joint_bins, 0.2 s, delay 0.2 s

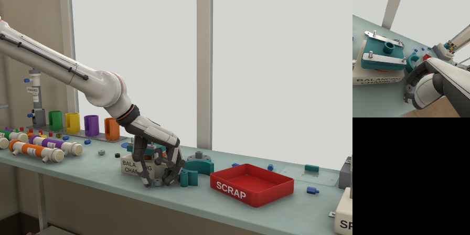R joints 54 5 114 6 29 -27, 434 -438 23, 0 0 -100, 72 -70 0, 33, tips 21 39 177, 34 94 177, 9 93 178, -14 59 82, -31 57 75. Torso joints 267. Camera -392 -882 375, 89 41 -19, 42 -91 -1

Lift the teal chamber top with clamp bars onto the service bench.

124 120 123 102 138 159 68 128 128 128 128 128 128 128 129 128 128 128 130 128 128 128 128
